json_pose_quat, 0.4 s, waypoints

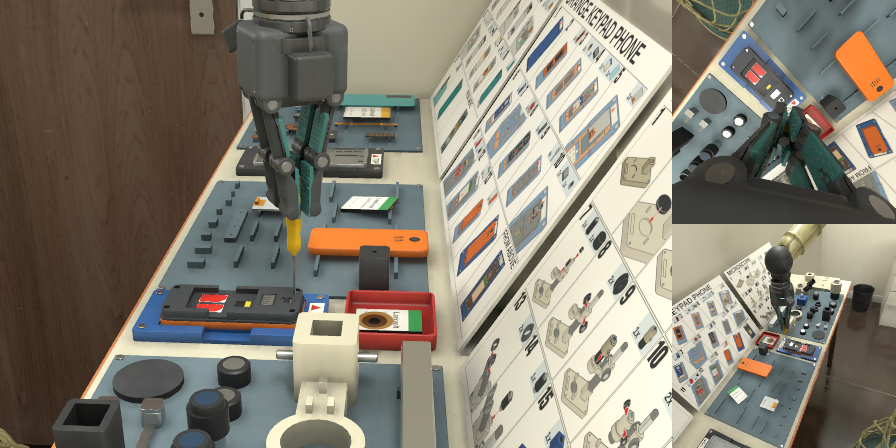R 638 -137 131, -2 0 -100, 88 48 -1, 6. Base. Camera 726 -852 404, -6 92 -39, 100 7 0
{"arm": {"position": [0.638, -0.137, 0.131], "rotation": [0.007, -0.510, -0.860, 0.003], "gripper": 0.006}, "base": [0.000, 0.000, 0.000]}

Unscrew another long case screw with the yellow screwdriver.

{"arm": {"position": [0.638, -0.144, 0.132], "rotation": [0.003, -0.813, -0.582, 0.005], "gripper": 0.000}}
